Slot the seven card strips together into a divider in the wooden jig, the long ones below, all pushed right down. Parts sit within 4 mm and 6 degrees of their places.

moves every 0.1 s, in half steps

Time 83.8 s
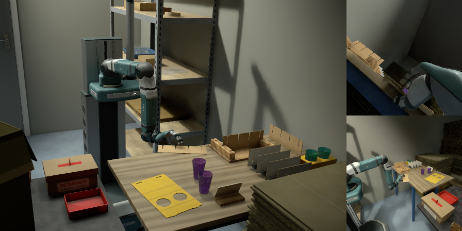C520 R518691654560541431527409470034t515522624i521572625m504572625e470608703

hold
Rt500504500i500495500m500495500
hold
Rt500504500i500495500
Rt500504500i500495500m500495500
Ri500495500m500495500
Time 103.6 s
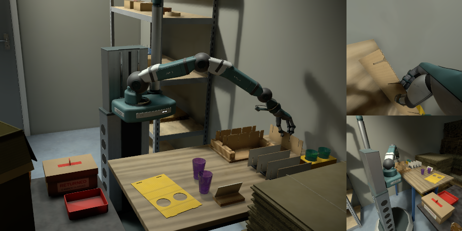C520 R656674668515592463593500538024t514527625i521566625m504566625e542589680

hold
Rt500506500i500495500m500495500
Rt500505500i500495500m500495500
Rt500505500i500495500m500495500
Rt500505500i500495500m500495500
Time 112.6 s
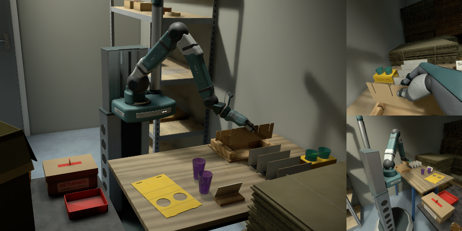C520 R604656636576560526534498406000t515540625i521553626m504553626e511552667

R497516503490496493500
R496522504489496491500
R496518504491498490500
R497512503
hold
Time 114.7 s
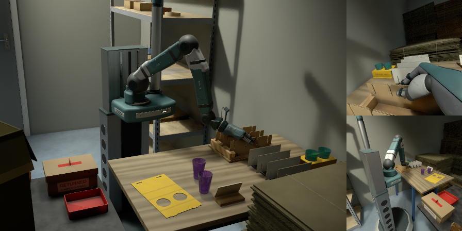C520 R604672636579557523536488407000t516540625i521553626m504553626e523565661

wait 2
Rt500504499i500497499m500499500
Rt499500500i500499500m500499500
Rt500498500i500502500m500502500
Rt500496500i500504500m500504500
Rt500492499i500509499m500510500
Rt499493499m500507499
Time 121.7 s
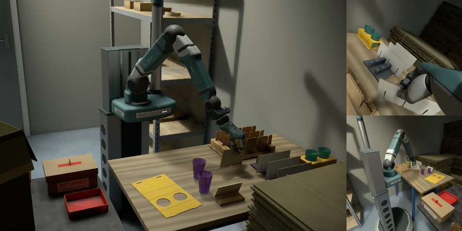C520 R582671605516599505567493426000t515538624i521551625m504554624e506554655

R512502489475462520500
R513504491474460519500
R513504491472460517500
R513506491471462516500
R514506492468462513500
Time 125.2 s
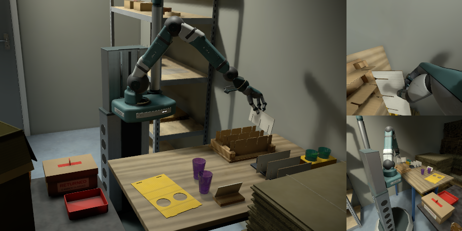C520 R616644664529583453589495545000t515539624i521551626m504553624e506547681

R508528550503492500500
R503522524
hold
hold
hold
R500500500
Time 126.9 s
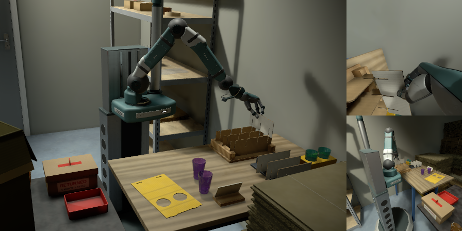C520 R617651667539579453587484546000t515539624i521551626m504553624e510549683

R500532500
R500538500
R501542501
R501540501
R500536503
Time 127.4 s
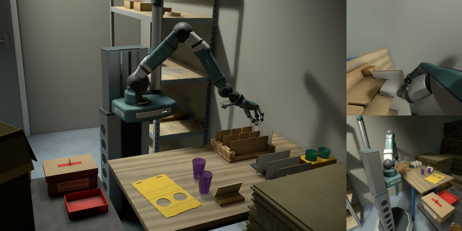C520 R617661667539579453587484546000t515539624i521551626m504553624e516554682

R498540504
R498548504500498500500
R500546503
R500534500
R500518500500500500500
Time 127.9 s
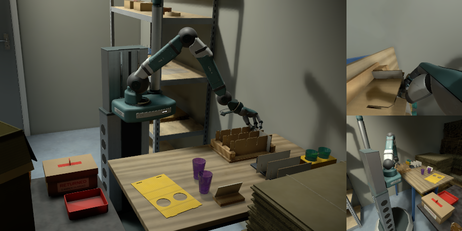C520 R617671668539579453587484547000t515539624i521551626m504553624e523559681

R499508501
R499504501
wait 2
Rt501507498i500494498m501498499
Rt501500500i500499500m500499500
Rt500498500i500502500m500502500
Rt500496500i500507501m499504500
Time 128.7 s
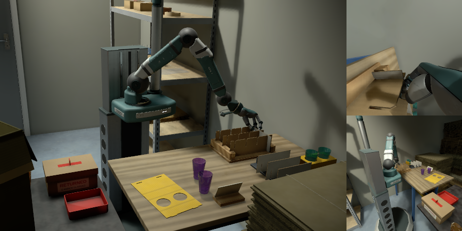C520 R617672668540579453587484547001t514537624i521552626m504554625e523560681

Rt500494500i500511499m500507500
Rt501493500i500512498
Rt501497500i500511499
Ri500503499
R500482500t500498500i500502500m500504500
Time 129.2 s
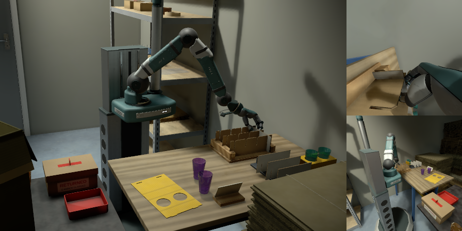C520 R617672668539579453587485547015t515531624i521564625m504560625e523560681

R500454500m500504501
R499436484507508505500i500501500
R499436457521522514500
R498454433533536518500
R496474422542546519500
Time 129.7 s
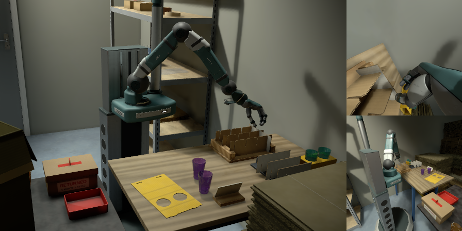C520 R616659659524589462595487528020t515529624i521565625m504564626e515553679

R495488421543550514500
R498492421542552510500
R500494424541554506500
R503496424540554502500
R506496421538556497500
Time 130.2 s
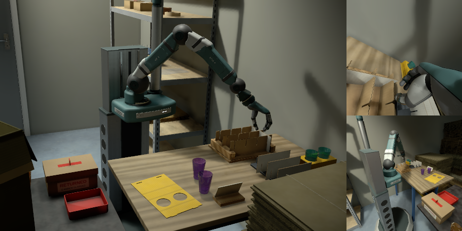C520 R616658643507599488598491482020t515529624i521565625m504564626e516555671

R509496421537556493500
R512498418536556489500
R516498417533556486500
R519498412533556483500
R522498409532556479500
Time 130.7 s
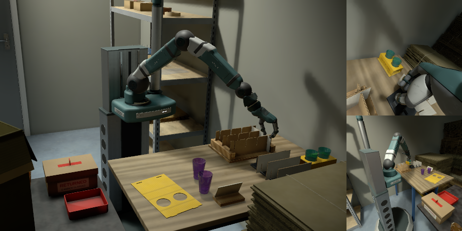C520 R621657621520597517572497431020t515529624i521565625m504564626e519560662

R524500405529554473500
R524504399527552470500
R522512412521544473500
R514526438513528482500
R506526468506514489500
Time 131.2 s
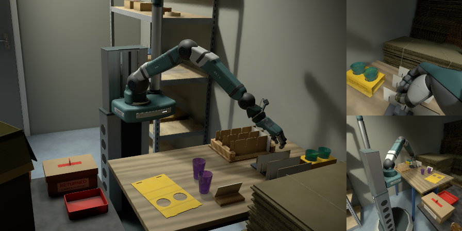C520 R627660602546586522543501410020t515529624i521565625m504564626e522570653

R501516486
hold
hold
hold
hold
R499522499
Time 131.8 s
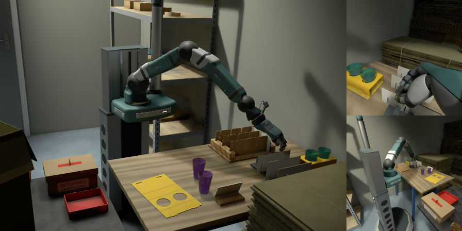C520 R627661601548585522542500409020t515529624i521565625m504564626e523571652

R500542497
R500552497
R500542497500500500500
R499526499
R499510499
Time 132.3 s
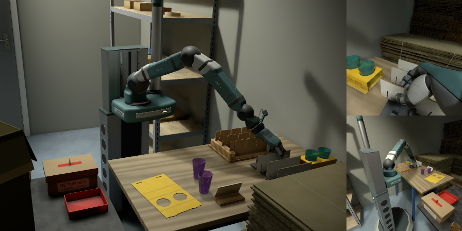C520 R627671600547585522541500409020t515529624i521565625m504564626e526577650

hold
Rt500505500i500496500m500494499
Rm500494499
Ri500496500m500495500
Rt500504500i500496500m500496500
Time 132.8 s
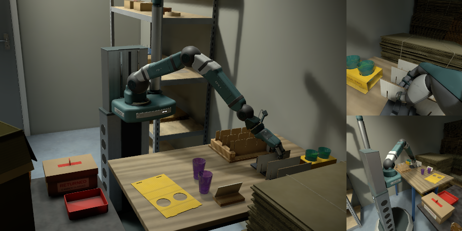C520 R627672600548585522541500409010t515534624i521561625m504559625e526577650

Ri500496500m500496500
Rt500503500i500496500m500495500
Rt500503500i500495500m500495500
Rt500504500i500495500m500495500
Ri500495500
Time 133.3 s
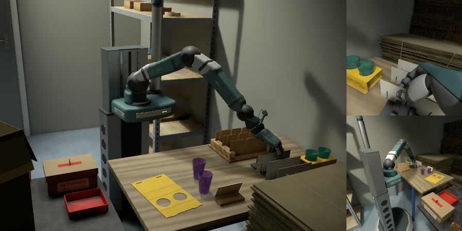C520 R627671600548585522541500409001t515537624i521555625m504553626e526577650

Rt500501500i500499500m501499500
Rt500504499i500498499m501498499
Rt501508497i500496498m501497498
R500498500t501510496i500495497
R500482500m500496498
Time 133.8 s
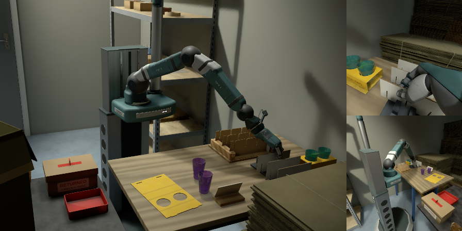C520 R627671600547585522541500409000t516539624i521553625m504553625e526577650

R500460500t501510497i499495498m500495498
R500444500
R500438500
R500448500
R500462500
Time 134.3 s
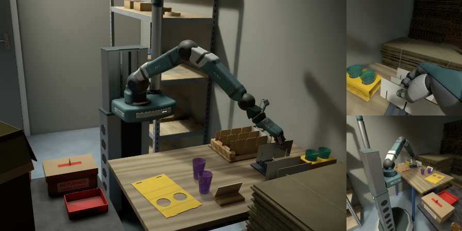C520 R627658600548585522541500409000t516539624i520553625m504552625e522570652

R500480500
hold
hold
hold
R470502503496496504500t500508497
R440504506493494510500
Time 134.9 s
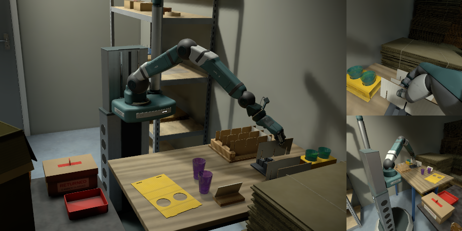C520 R625657600546586521542499409000t516539624i520553625m504552625e521568653

R413502509490492512500t500507498i500495499
R399502512488488514500t500506498i500496499m500497499
R392504515485486516500
R390508517485486516500
R393514520485484516500
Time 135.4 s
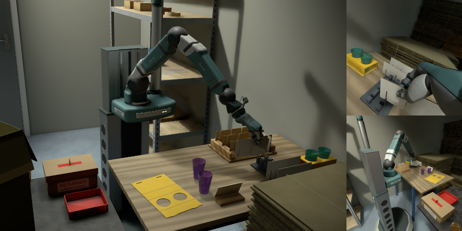C520 R600658603534593515551495414000t516538624i521553625m504552626e509555656

R397524521485484516500
R419540518488488514500
R443554512491490511500i500497499
R473550503491488511500
R493534495489482515500
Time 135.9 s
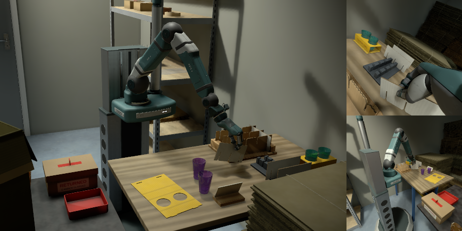C520 R581668607522597507562492422000t516538624i521553625m504552626e504552657

R505516490485474519500
R508508488481466523500
R510504488479462525500
R512504489478462523500
R512504489477462519500
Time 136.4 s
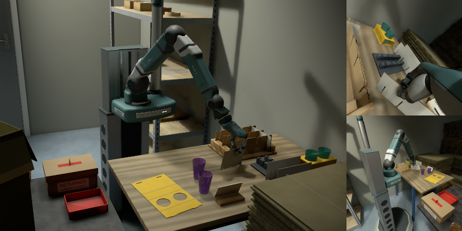C520 R582671604504600496581494441000t516539624i521553625m504552626e507555655

R513506491475462517500
R513506491474462516500
R514506492473460514500
R514506492470460512500
R516506494468462510500
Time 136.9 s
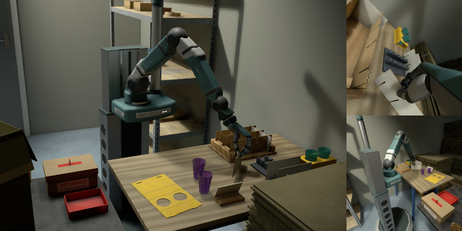C520 R586672600495595470597498476000t516539624i521553625m504552626e510557654

R514508495467464509500
R516508496467464509500
R513510496464466506500
R513510496465470503500
R510508499472476502500
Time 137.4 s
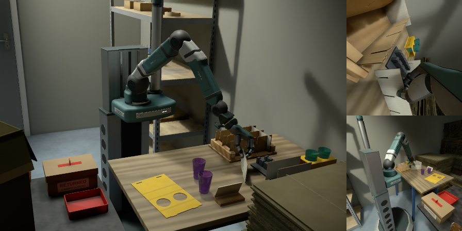C520 R590674598503582442600501507000t516539624i521553625m504552626e513560654

R508504500479484501500
hold
R500502500497498500500
hold
hold
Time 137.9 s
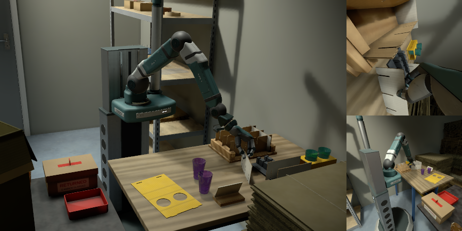C520 R591674598507576435599503515000t515539624i521553625m504552626e514561654

R500474500t500507498i500496498m500496497
R501444501t501512496i500493497m500494496
R505416512499498499500t501515495i499491496m501493496
R510406526501496499500m501494497
R516410547501492499500
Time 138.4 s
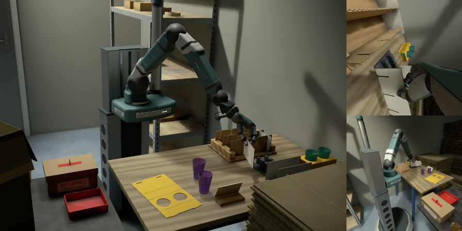C520 R592657602509576436599502516000t516539624i521553625m504551625e508553659

R523420566501490499500
R526436582503488497500
R526448590503486497500
R524460597503484497500
R523466601504484496500
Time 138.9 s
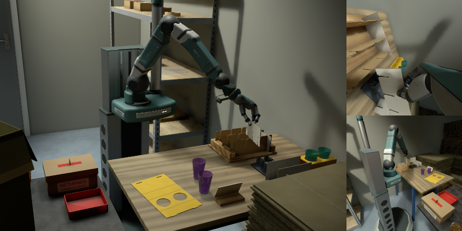C520 R599643624519577439596499529000t516539624i520553625m504551625e500545671

R521470606504484496500
R517476607504484496500
R511482609504484496500
R508492609504484496500
R506510604506484497500
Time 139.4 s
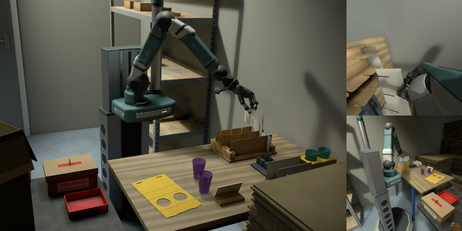C520 R602638651530578445591495542000t516539624i520553625m504551625e495541680

R502532591504486499500
R499544561501490499500
R500542530
R501528510
hold
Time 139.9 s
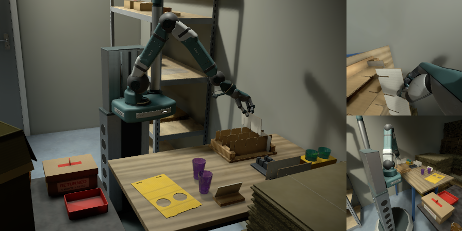C520 R603647661534579448588493547000t516539624i520553625m504551625e500543682

R500502503500500500500
hold
hold
hold
R503498503495494513500
R505498506492488524500
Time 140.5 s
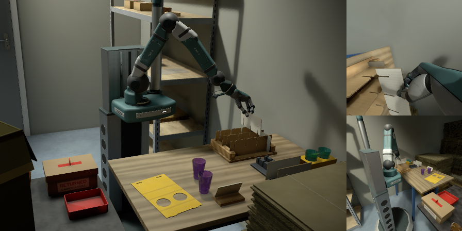C520 R603647661533579448588494547000t516539624i520553625m504551625e500543682

R504504504494490520500
R500510503
R499512501
R499512501
R500516500
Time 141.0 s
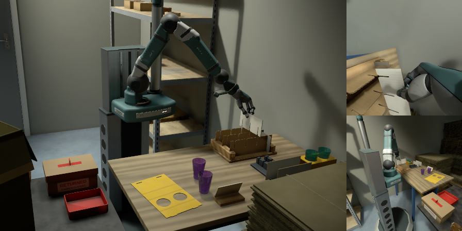C520 R603649662528580447585505552000t516539624i520553625m504551625e502544682

R499520499
R499524499
R499530499
R499538499
R497544500
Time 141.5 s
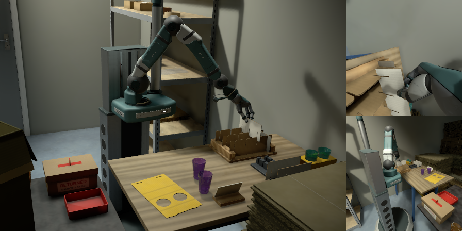C520 R603655662528580447585505552000t516539624i520553625m504551625e506546681

R499540499
R499536499500500500500
R499540496
R499546496
R499542496
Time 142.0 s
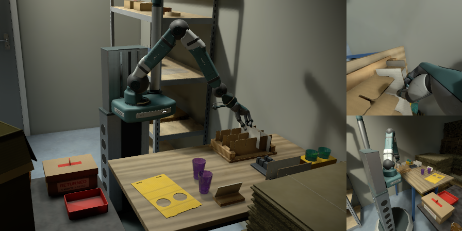C520 R603667661527580446585506552000t516539624i520553625m504551625e513551680

R500534497
R500520500500500500500
hold
R500502500
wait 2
Rt500507498i500496499m500497499
Rt501500500i500499500m500499500
Rt500498500i500502500m500502500
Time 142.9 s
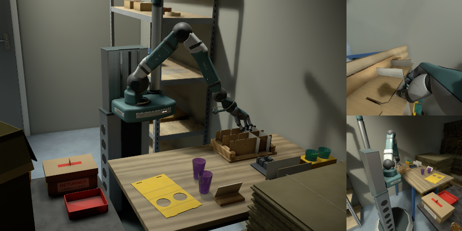C520 R603672661527580446585506552000t515539624i520553625m504552625e516554679

Rt500496500i500504500m500504500
Rt500494499i500507499m500510500
Rt500494500i500507500
Rt500497500m500506500
hold
